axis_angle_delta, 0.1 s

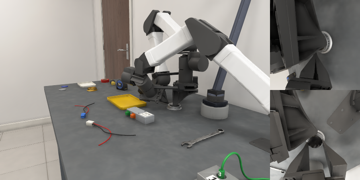R 87 -138 30, -2 2 -100, -68 -74 0, 44. L 109 -165 25, -66 -38 -65, 55 35 -76, 0. Camera 605 494 279, -44 -86 -24, -89 46 -1

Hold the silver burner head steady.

right position: 0.0 0.0 -0.1; rotation: -0.37 -0.06 -0.93 1.4; gripper: 4.3
left position: 0.0 0.0 0.0; rotation: -0.37 -0.39 -0.84 0.1
